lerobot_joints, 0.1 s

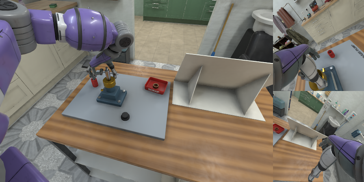R joints 115 57 -46 127 -100 110 -119, 428 -202 1181, 0 0 -100, 100 0 0, 96, tips 15 -12 123, 21 106 124, 4 106 125, -13 107 122. L joints 128 56 -115 89 78 -106 149, 480 416 942, 0 0 -100, 47 -88 0, 81, tips 15 5 123, 24 -90 126, 6 -90 126, -10 -40 66. Torso joints 425. Base. Head 31 45. Camera 159 42 1309, 61 37 -71, 52 -86 0
{"right_j1.pos": 115.5, "right_j2.pos": 56.6, "right_j3.pos": -45.9, "right_j4.pos": 127.4, "right_j5.pos": -99.9, "right_j6.pos": 110.3, "right_j7.pos": -118.9, "right_grip.pos": 100, "right_thumb_x.pos": 14.9, "right_thumb_y.pos": -12.0, "right_thumb_z.pos": 123.1, "right_index_x.pos": 21.1, "right_index_y.pos": 105.6, "right_index_z.pos": 124.2, "right_middle_x.pos": 3.9, "right_middle_y.pos": 106.3, "right_middle_z.pos": 125.3, "right_ring_x.pos": -12.5, "right_ring_y.pos": 106.7, "right_ring_z.pos": 121.6, "left_j1.pos": 127.6, "left_j2.pos": 55.8, "left_j3.pos": -115.4, "left_j4.pos": 89.4, "left_j5.pos": 77.8, "left_j6.pos": -106.1, "left_j7.pos": 149.4, "left_grip.pos": 84, "left_thumb_x.pos": 15.0, "left_thumb_y.pos": 5.3, "left_thumb_z.pos": 122.7, "left_index_x.pos": 23.7, "left_index_y.pos": -90.5, "left_index_z.pos": 125.7, "left_middle_x.pos": 6.2, "left_middle_y.pos": -90.4, "left_middle_z.pos": 125.7, "left_ring_x.pos": -10.0, "left_ring_y.pos": -40.2, "left_ring_z.pos": 66.3, "t1.pos": 425.2, "forward.pos": 0.0, "left.pos": 0.0, "turn_left.pos": 0.0, "pan.pos": 31.2, "tilt.pos": 44.9}

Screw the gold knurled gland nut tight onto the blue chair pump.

{"right_j1.pos": 115.4, "right_j2.pos": 56.6, "right_j3.pos": -45.8, "right_j4.pos": 127.5, "right_j5.pos": -99.9, "right_j6.pos": 110.3, "right_j7.pos": -118.8, "right_grip.pos": 100, "right_thumb_x.pos": 14.9, "right_thumb_y.pos": -12.0, "right_thumb_z.pos": 123.1, "right_index_x.pos": 21.1, "right_index_y.pos": 105.6, "right_index_z.pos": 124.3, "right_middle_x.pos": 3.9, "right_middle_y.pos": 106.3, "right_middle_z.pos": 125.3, "right_ring_x.pos": -12.6, "right_ring_y.pos": 106.7, "right_ring_z.pos": 121.6, "left_j1.pos": 128.6, "left_j2.pos": 55.3, "left_j3.pos": -116.8, "left_j4.pos": 91.2, "left_j5.pos": 79.1, "left_j6.pos": -105.8, "left_j7.pos": 151.1, "left_grip.pos": 66, "left_thumb_x.pos": 6.5, "left_thumb_y.pos": -2.3, "left_thumb_z.pos": 122.8, "left_index_x.pos": 23.7, "left_index_y.pos": -90.7, "left_index_z.pos": 125.7, "left_middle_x.pos": 6.2, "left_middle_y.pos": -90.8, "left_middle_z.pos": 125.7, "left_ring_x.pos": -9.9, "left_ring_y.pos": -40.0, "left_ring_z.pos": 65.7, "t1.pos": 425.5, "forward.pos": -0.2, "left.pos": 0.0, "turn_left.pos": 0.0, "pan.pos": 31.1, "tilt.pos": 44.9}
